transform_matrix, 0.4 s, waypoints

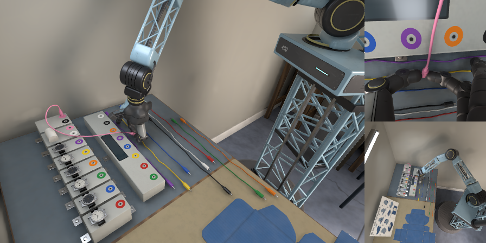R 756 -17 12, 6 -9 -99, 39 -91 11, 9, tips 0 -19 158, 30 103 173, 0 13 160, -30 102 173. Base. Camera 756 662 612, -22 -76 -61, -97 21 9
matrix: 0.920 0.389 0.056 0.756 0.392 -0.915 -0.095 -0.017 0.014 0.109 -0.994 0.012; gripper: 0.009; thumb: 0.000 -0.019 0.158; index: 0.030 0.103 0.173; middle: 0.000 0.013 0.160; ring: -0.030 0.102 0.173
base: 0.000 0.000 0.000

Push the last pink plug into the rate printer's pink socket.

matrix: 0.921 0.386 0.054 0.754 0.389 -0.916 -0.094 -0.019 0.013 0.107 -0.994 0.006; gripper: 0.013; thumb: 0.000 -0.021 0.157; index: 0.030 0.107 0.170; middle: 0.000 0.015 0.160; ring: -0.030 0.107 0.170
base: 0.001 0.000 0.000
